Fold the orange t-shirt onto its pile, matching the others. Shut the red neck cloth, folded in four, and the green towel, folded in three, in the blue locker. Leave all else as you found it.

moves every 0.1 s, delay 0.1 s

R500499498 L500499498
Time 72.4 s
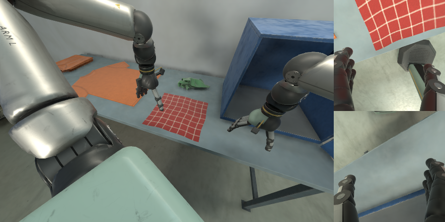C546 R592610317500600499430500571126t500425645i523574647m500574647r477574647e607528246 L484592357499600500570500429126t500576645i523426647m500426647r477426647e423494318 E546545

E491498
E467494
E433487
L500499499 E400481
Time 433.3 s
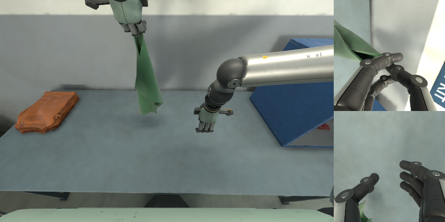C549 R546618331500598517500517402038t500471645i523527646m500527646r477528647e612522297 L478528369500564576500424564000t500502643i523514639m500489649r477512639e415483275 E500548

hold
hold
hold
hold
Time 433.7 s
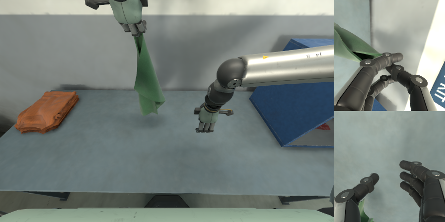C549 R546618331500598517500517402038t500471645i523527646m500527646r477528647e612522297 L478528369500564576500424564000t500502643i523514639m500489649r477512639e415483275 E500548

hold
hold
hold
hold
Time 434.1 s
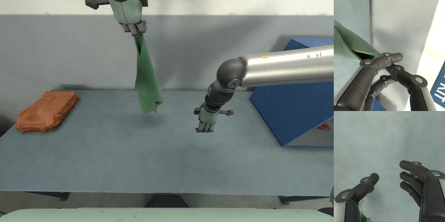C549 R546618331500598517500517402038t500471645i523527646m500527646r477528647e612522297 L478528369500564576500424564000t500502643i523514639m500489649r477512639e415483275 E500548

hold
hold
hold
hold
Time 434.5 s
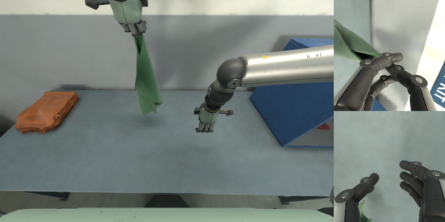C549 R546618331500598517500517402038t500471645i523527646m500527646r477528647e612522297 L478528369500564576500424564000t500502643i523514639m500489649r477512639e415483275 E500548

hold
hold
hold
hold
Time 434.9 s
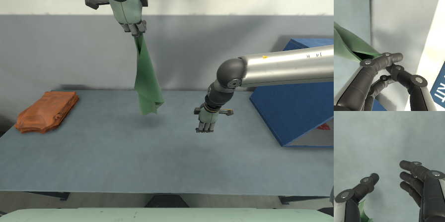C549 R546618331500598517500517402038t500471645i523527646m500527646r477528647e612522297 L478528369500564576500424564000t500502643i523514639m500489649r477512639e415483275 E500548

hold
hold
hold
hold
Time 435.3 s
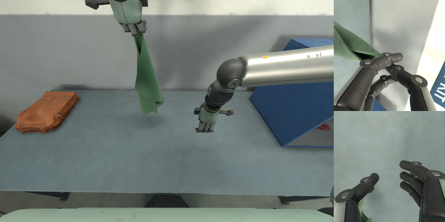C549 R546618331500598517500517402038t500471645i523527646m500527646r477528647e612522297 L478528369500564576500424564000t500502643i523514639m500489649r477512639e415483275 E500548

hold
hold
hold
hold
